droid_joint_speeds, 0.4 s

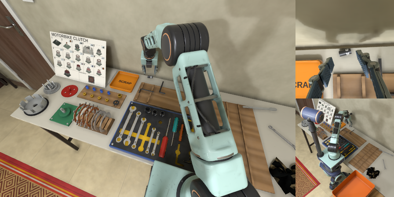R joints -31 54 1 69 -11 39 27, 656 346 82, 33 7 -94, 20 -98 0, 60. Torso joints 351. Base. Camera -9 157 679, 58 18 -80, 30 -96 0

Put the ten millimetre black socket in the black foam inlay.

[0.00, 0.04, 0.00, -0.01, 0.00, -0.02, 0.00, 0.62, 0.000, 0.000, 0.000, 0.000]
